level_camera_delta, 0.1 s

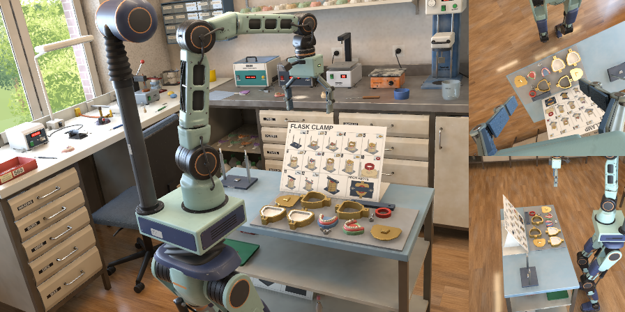R 191 449 1496, 0 100 0, -77 0 63, 138. Base. Camera 893, -5 36 93, 99 13 0

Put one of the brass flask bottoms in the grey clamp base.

R495529503500507500500 B500500500
